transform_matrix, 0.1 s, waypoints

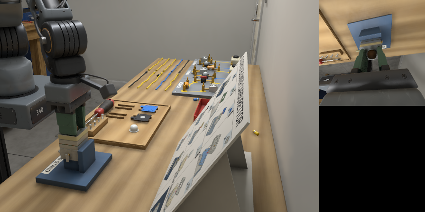R 403 -267 937, 0 0 -100, -5 -100 0, 27. Base. Camera 707 -832 1221, -18 92 -36, 98 20 1
matrix: 0.998 -0.055 -0.002 0.403 -0.055 -0.999 0.001 -0.267 -0.002 -0.001 -1.000 0.937; gripper: 0.027
base: 0.000 0.000 0.000

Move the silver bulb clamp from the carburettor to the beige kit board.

matrix: 0.998 -0.062 -0.002 0.403 -0.062 -0.998 0.001 -0.268 -0.003 -0.001 -1.000 0.947; gripper: 0.025
base: 0.000 0.000 -0.001
